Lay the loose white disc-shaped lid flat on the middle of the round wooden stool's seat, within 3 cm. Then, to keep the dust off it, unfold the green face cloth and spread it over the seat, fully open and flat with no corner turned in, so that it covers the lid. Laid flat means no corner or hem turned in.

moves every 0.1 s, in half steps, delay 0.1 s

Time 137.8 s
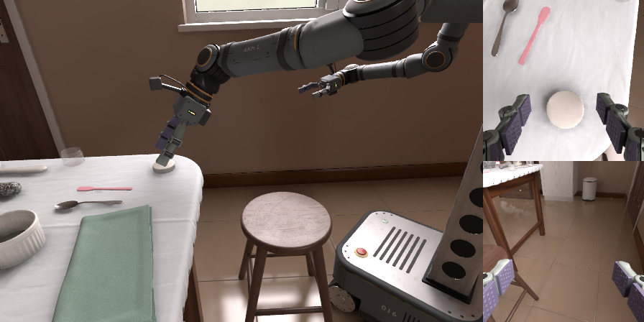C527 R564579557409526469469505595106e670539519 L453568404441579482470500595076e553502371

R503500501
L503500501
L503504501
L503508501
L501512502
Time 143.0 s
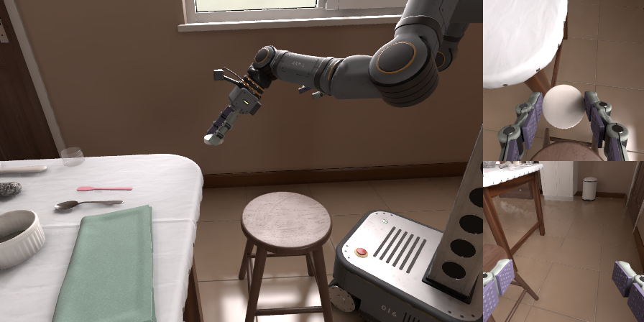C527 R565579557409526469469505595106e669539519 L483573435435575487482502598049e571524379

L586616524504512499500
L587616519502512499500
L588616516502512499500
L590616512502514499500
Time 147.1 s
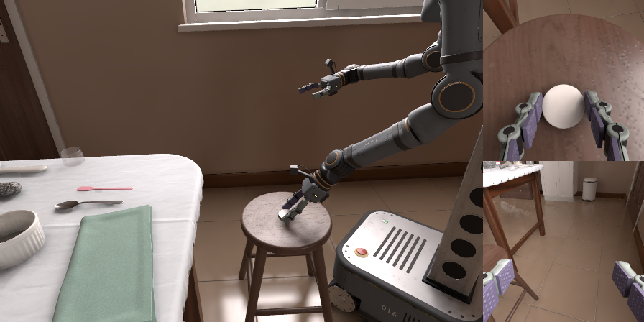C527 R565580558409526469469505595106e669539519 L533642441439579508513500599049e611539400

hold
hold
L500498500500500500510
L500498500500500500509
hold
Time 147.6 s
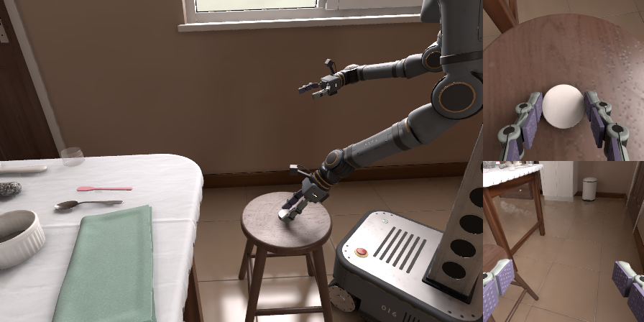C527 R565579557409526469469505595106e669539519 L533642441439579508513500599049e611539399

hold
L500498500500500500513
hold
hold
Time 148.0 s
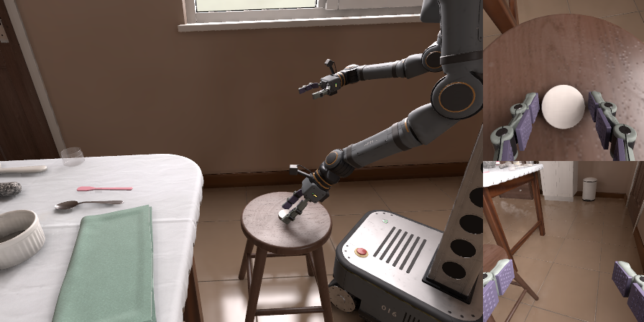C527 R565579557409526469469505595106e669539519 L533642441439579508513500599058e611539399

hold
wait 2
L502498499
L502494499
L499484498
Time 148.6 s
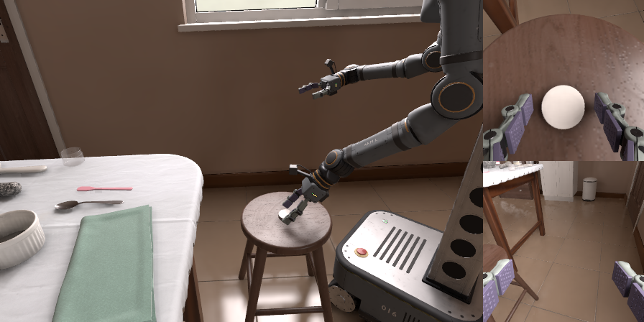C527 R565579557409526469469505595106e669539519 L533641441439579508513500599072e611539399

L494454499501500502500
L484424498501498502497
L466402499502496503500
L445396501505494504495
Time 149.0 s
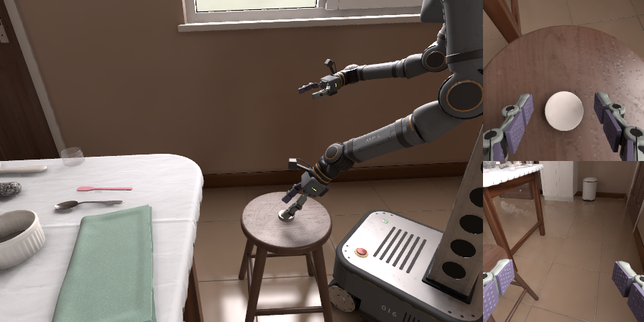C527 R565579557409526469469505595106e669539519 L531634441439579508513499599069e613538396

L420398503506492506500
L402400508507490507500
L391402510507490507500
L388400513508490504495
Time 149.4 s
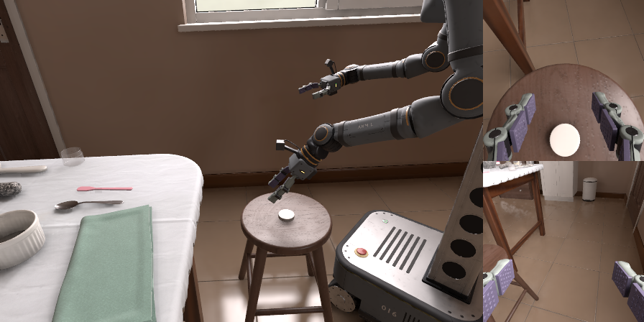C527 R565579557409526469469505595106e669539519 L519619441436577508508496600066e610536390

L389398514508492504500
L390398516507494503496
L393398516505496504500
L393396516504498502497
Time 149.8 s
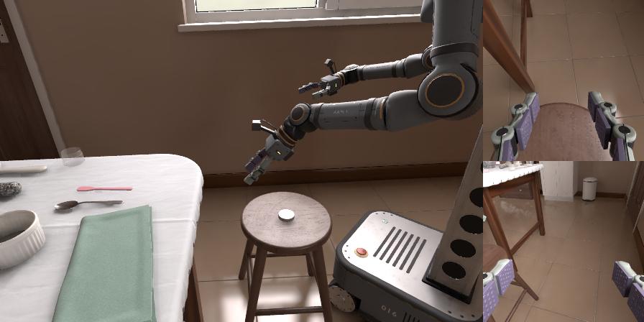C527 R565579557409526469469505595106e669539519 L502604444435575509504493600058e596534386

L392396512504498502500
L390396509
L389396500
L391398491498500501494
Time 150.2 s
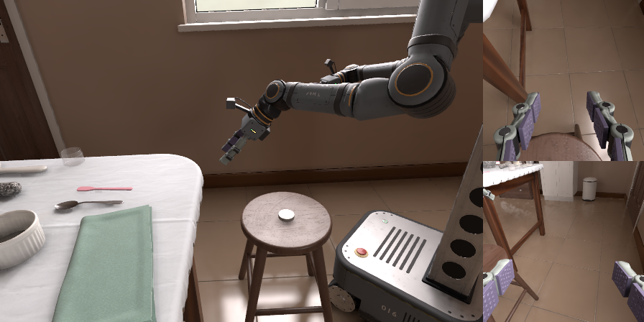C527 R565579557409526469469505595106e669539519 L485588446434575509503491599055e581531384

L392398483497500499500
L395400472496498498497
L396402459498496497500
L398406448498494497497
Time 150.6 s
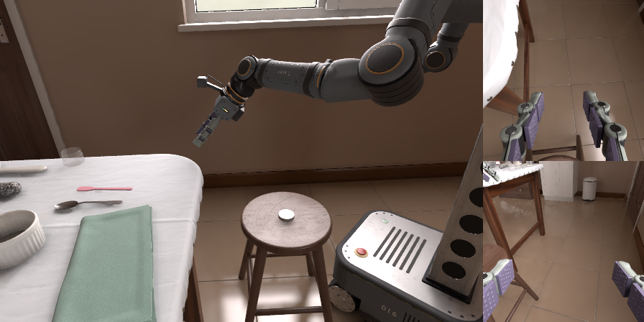C527 R565579557409526469469505595106e669539519 L468573443435575508503492600047e566524383

L402412433497494495500
L408420420498492494497
L416430404500490493500
L426442390501488490500
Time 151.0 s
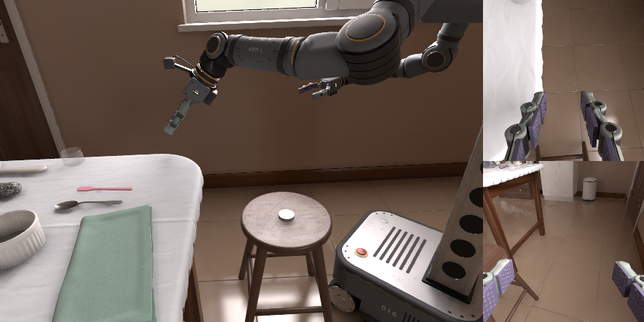C527 R565579557409526469469505595106e669539519 L452561433437578505499493600040e554513381

L437456378501488490500
L450470368501486490500
L464486360501486490500
L476500357501484490500
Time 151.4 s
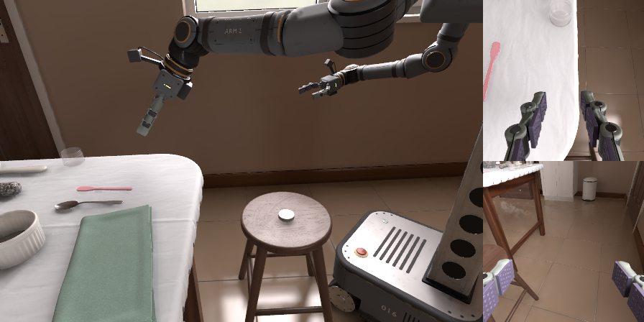C527 R565579557409526469469505595106e669539519 L442555414442581502492493599040e548502377

L488512354499484488500
L497518352499482491500
L505522352497482492500
L512524352496482493500
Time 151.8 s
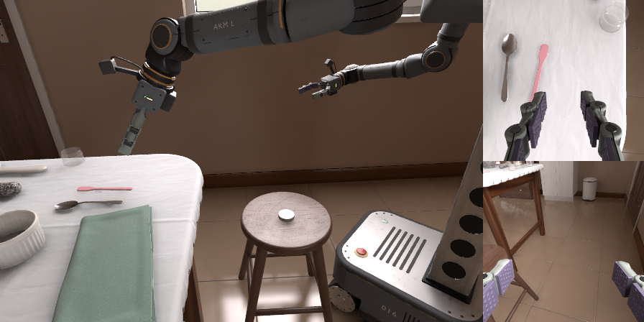C527 R565579557409526469469505595106e669539519 L440557392447584497484493598040e547493372

L517522354494482494500
L523520352492482496500
L525516351492482498500
L525510361492484498500
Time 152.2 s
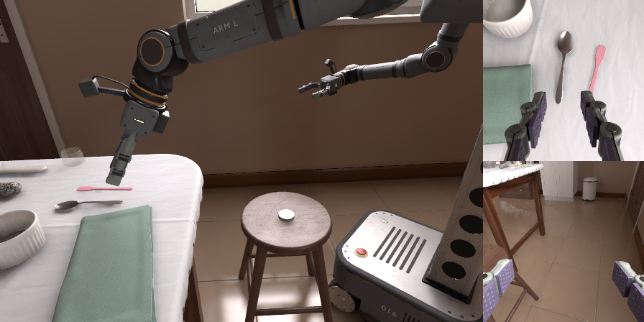C527 R565579557409526469469505595106e669539519 L442561369450586490474496597040e548488369

L519506398493488500500
L513500443
hold
hold
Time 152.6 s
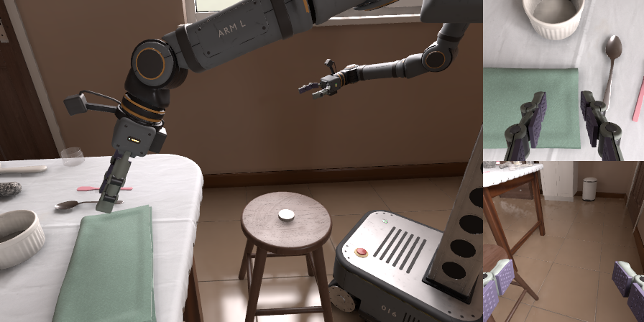C527 R565579557409526469469505595106e669539519 L444563354451586484469499595040e548485367

hold
hold
L504496499
L504500499
L512516499500502500500
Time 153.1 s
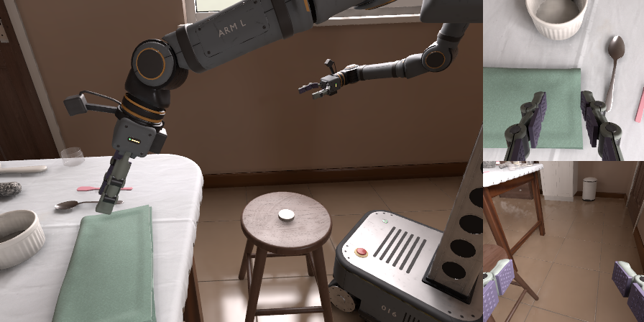C527 R565579557409526469469505595106e669539519 L444563354451586484468500595040e548485367

L517532500500504500500
L520542501500506500500
L517540500500506500500
L512534499
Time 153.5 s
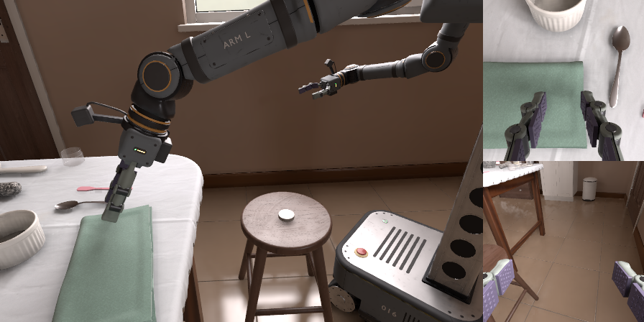C527 R565579557409526469469505595106e669539519 L446568353451586485470500595040e549487367

L507526500
hold
hold
hold
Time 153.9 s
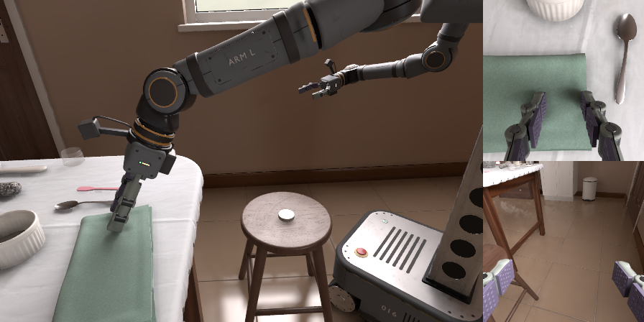C527 R565579557409526469469505595106e669539519 L446572353451586485471500596040e550492368

hold
L503500501500500500489
hold
L506498501
hold
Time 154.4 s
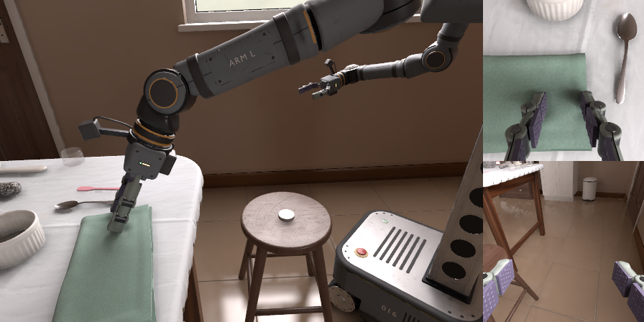C527 R565579557409526469469505595106e669539519 L446572354451586485471500596037e550493369

hold
hold
L503498501
L503498501500500500490
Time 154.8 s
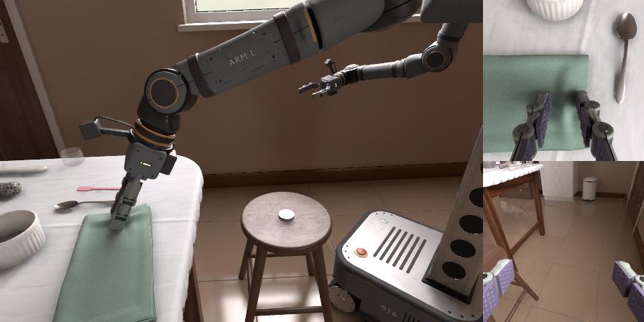C527 R565579557409526469469505595106e669539519 L447572354451586485471500596030e550492368

hold
hold
hold
L503498501500500500490
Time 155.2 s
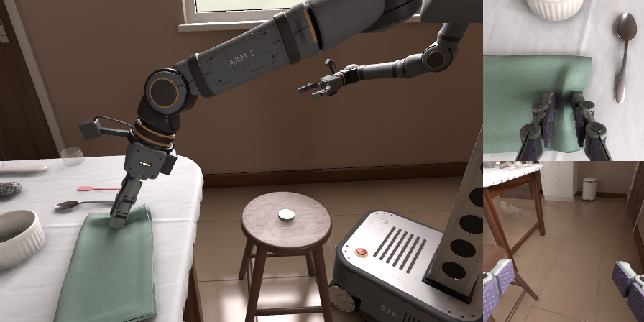C527 R565579557409526469469505595106e669539519 L447572354451586485471500596020e550492368

hold
hold
hold
L503500501500500500494
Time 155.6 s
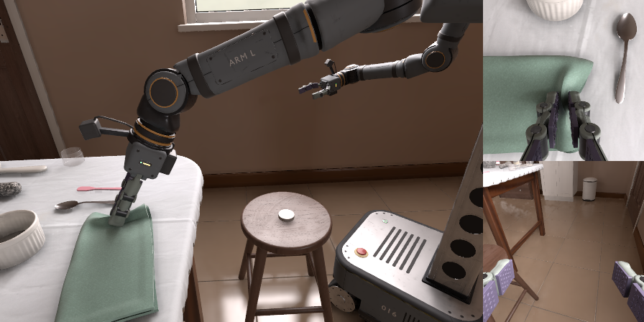C527 R565579557409526469469505595106e669539519 L447572354451586485471500596011e550492369

L502500499500500500494
L502502499
hold
hold
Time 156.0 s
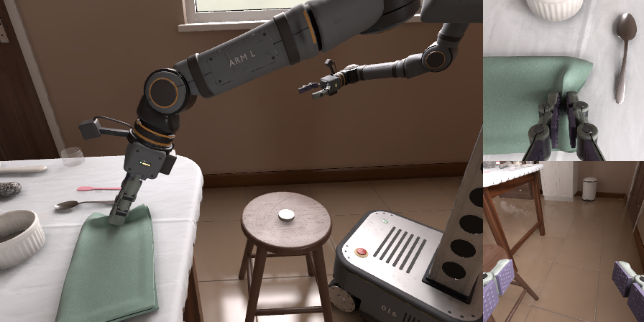C527 R565579557409526469469505595106e669539519 L447572354451586485472500596007e550493369

hold
L502496499502498499500
L502462499505488489500
L501424497509476482500
L498388497510466476500
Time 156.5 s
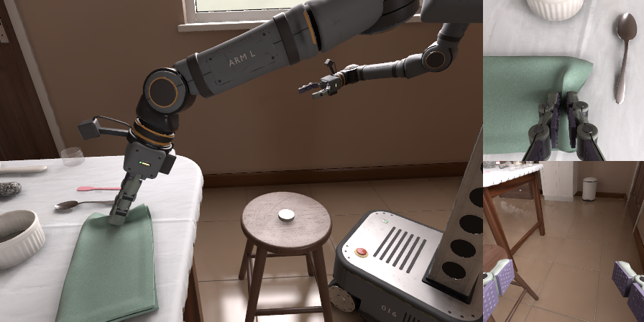C527 R565579557409526469469505595106e669539519 L447571353452586485470500596007e550493369

L499368498512460475500
L502362499510456476500
L502362499510452479500
L504362502507450486500
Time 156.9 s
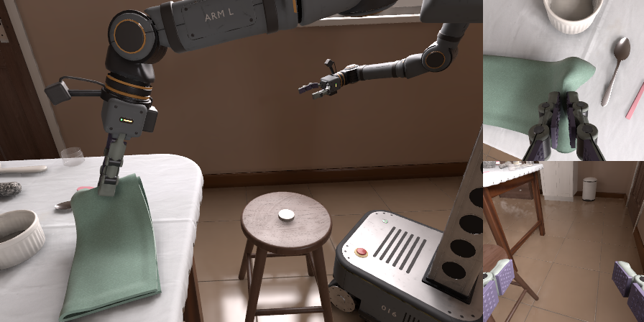C527 R565579557409526469469505595106e669539519 L445554353466592483453499588007e545487372

L503362508506450491500
L504364514503448498500
L503368519502448503500
L502380528506450508500
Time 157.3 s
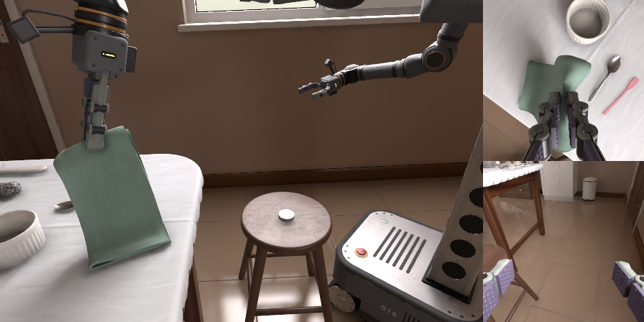C527 R564579557409526469469505595106e669539519 L445534354477595480432499573007e539483378

L500394536511450512500
L501406545516452516500
L501416552518454517500
L503424558521454517500
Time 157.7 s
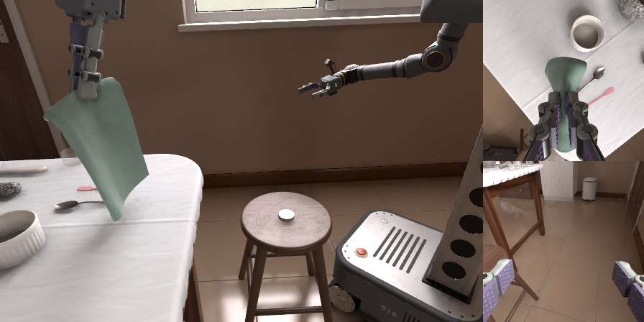C527 R565579557409526469469505595106e669539519 L444517359477595478416492553007e536480381

L504430563524456515500
L505438569526456514500
L509446574528456513500
L509454578528456510500
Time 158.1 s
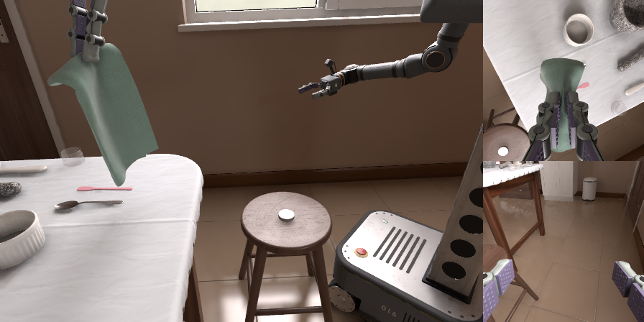C527 R565579557409526469469505595106e669539519 L444506368474595483407479530007e536479381

L510460583530456509500
L510468590531456506500
L510476594529456504500
L512486600530456502500
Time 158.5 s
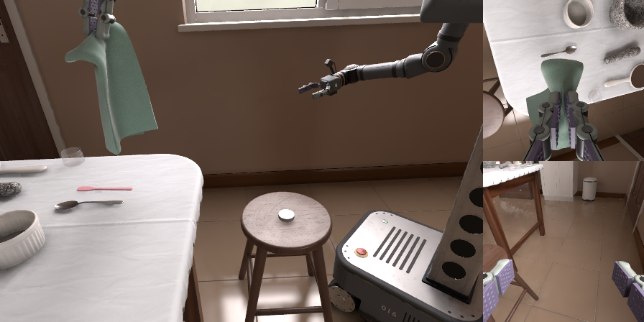C527 R565579557409526469469505595106e669539519 L445500381472596491404472504007e535479383

L514494604531458499500
L515502608531458496500
L516508610532458493500
L517514611532458490500
